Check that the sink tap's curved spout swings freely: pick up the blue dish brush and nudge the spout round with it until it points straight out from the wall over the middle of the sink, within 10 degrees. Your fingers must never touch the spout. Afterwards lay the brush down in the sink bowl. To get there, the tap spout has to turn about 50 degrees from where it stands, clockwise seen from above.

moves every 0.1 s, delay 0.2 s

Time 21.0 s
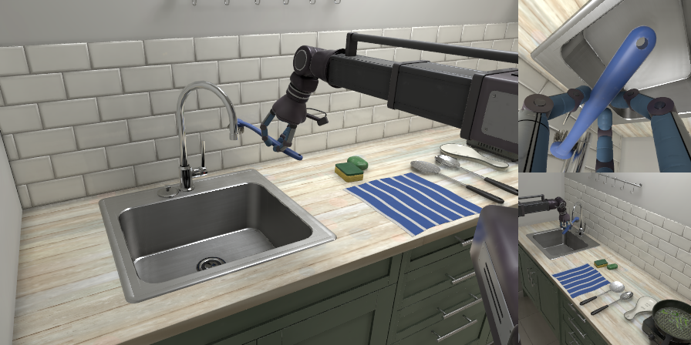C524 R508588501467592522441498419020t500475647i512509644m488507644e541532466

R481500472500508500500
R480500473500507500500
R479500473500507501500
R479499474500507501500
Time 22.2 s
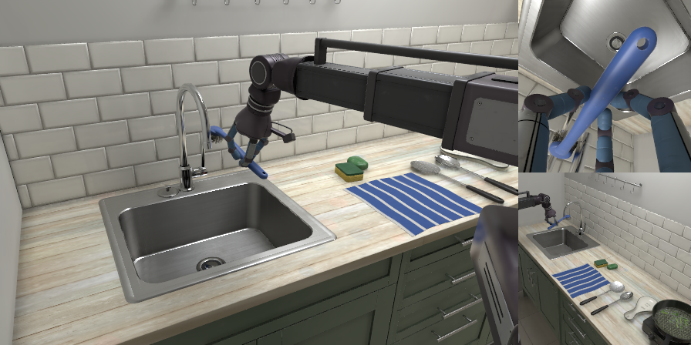C524 R487588477474592530422498438020t500475647i512509644m488507644e520532440

hold
hold
hold
R510500509500500500500
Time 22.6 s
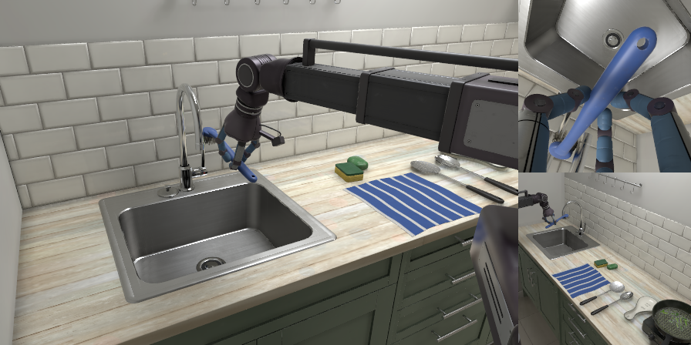C524 R483588475475592531420498441020t500475647i512509644m488507644e516532438

R520501519499500498500
R527504530497499496500
R527506535495497494500
R520507529493494492500
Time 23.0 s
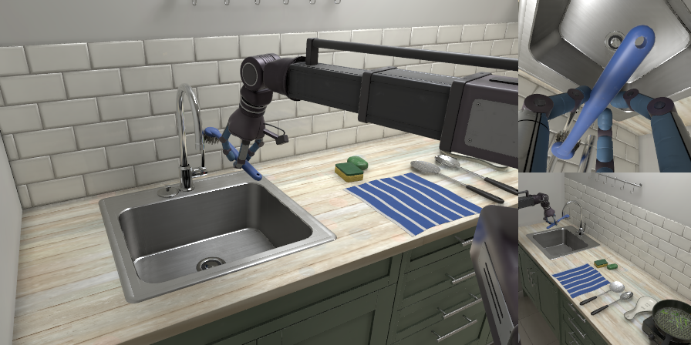C524 R488589479476593529420498440020t500475647i512509644m488508644e519532443

R513507520492492492500
R509506514493492493500
R509504513494494494500
R507503510496496496500
